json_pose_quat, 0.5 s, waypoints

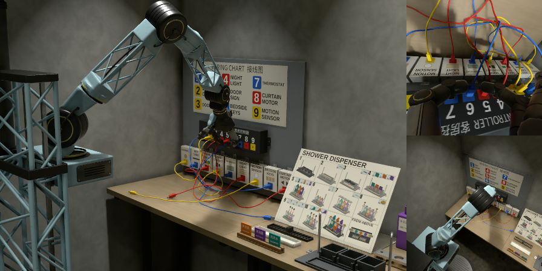R 803 -72 227, 42 22 -88, -8 98 21, 23, tips 0 -24 158, 30 124 157, 0 22 160, -30 126 156. Base. Camera -885 -1632 700, 69 70 -18, 71 -71 0
{"arm": {"position": [0.803, -0.072, 0.227], "rotation": [0.221, -0.015, 0.969, 0.111], "gripper": 0.023, "thumb": [0.000, -0.024, 0.158], "index": [0.030, 0.124, 0.157], "middle": [0.000, 0.022, 0.160], "ring": [-0.030, 0.126, 0.156]}, "base": [0.000, 0.000, 0.000]}

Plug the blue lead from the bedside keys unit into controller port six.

{"arm": {"position": [0.803, -0.072, 0.226], "rotation": [0.223, -0.014, 0.969, 0.109], "gripper": 0.013, "thumb": [0.000, -0.023, 0.158], "middle": [0.000, 0.013, 0.160], "ring": [-0.030, 0.124, 0.156]}}
